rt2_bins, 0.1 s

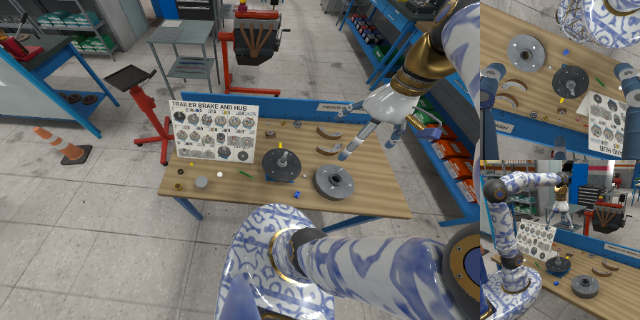R 349 -70 1263, 0 0 -100, 0 100 0, 142, tips 0 -82 147, 71 41 147, -71 41 147. Base. Head 14 59. Camera 7 167 1598, 50 13 -85, 25 -97 0

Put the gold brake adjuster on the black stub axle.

0 128 128 128 128 128 128 0 128 128 128 128 128 128 128 128 128 140 118 134 128 128
